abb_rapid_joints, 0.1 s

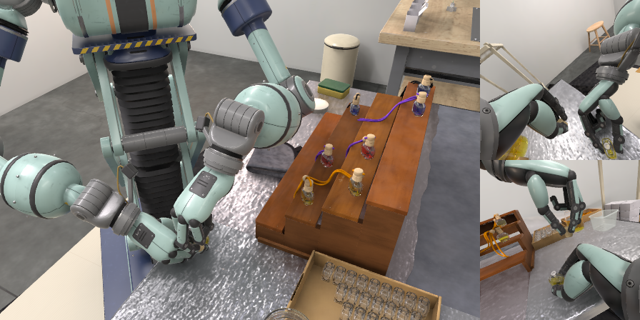R joints 26 30 -56 97 52 -29 49, 486 36 15, -17 77 -62, 98 21 0, 5, tips 15 33 124, 15 61 125, 7 45 63, -10 43 56. L joints 40 18 -40 97 47 -78 -10, 555 22 103, 1 0 -100, -55 83 -1, 6, tips 16 -36 125, 23 -54 125, 6 -59 126, -10 -41 61. Torso joints 340. Camera 1019 -45 609, -77 24 -59, 31 95 -1
T_ROB_R: MoveAbsJ [26.5,29.7,-55.8,97.2,51.7,-29.1,48.7], vmax, fine, tool0;
T_ROB_R: g_MoveTo 5.2;
T_ROB_R: Set_thumb [15.5,32.8,124.0];
T_ROB_R: Set_index [15.4,61.0,125.5];
T_ROB_R: Set_middle [6.5,45.1,62.7];
T_ROB_R: Set_ring [-9.8,42.5,56.1];
T_ROB_L: MoveAbsJ [40.5,17.7,-40.4,96.7,47.0,-77.9,-10.2], vmax, fine, tool0;
T_ROB_L: g_MoveTo 5.6;
T_ROB_L: Set_thumb [15.9,-35.9,124.6];
T_ROB_L: Set_index [23.3,-53.7,125.1];
T_ROB_L: Set_middle [5.8,-59.2,126.0];
T_ROB_L: Set_ring [-9.9,-40.5,60.5];
Set_torso [340.4];

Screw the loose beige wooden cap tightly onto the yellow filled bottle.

T_ROB_R: MoveAbsJ [26.5,29.7,-55.9,97.1,51.7,-29.1,48.6], vmax, fine, tool0;
T_ROB_R: g_MoveTo 0.0;
T_ROB_R: Set_thumb [16.5,47.2,119.3];
T_ROB_R: Set_index [17.7,45.8,120.4];
T_ROB_R: Set_middle [6.5,45.2,62.7];
T_ROB_R: Set_ring [-9.7,41.8,56.5];
T_ROB_L: MoveAbsJ [37.6,18.0,-40.2,102.6,39.1,-79.9,1.3], vmax, fine, tool0;
T_ROB_L: g_MoveTo 0.0;
T_ROB_L: Set_thumb [15.9,-47.9,120.9];
T_ROB_L: Set_index [22.5,-50.5,124.0];
T_ROB_L: Set_middle [5.5,-50.8,122.3];
T_ROB_L: Set_ring [-9.9,-41.0,58.2];
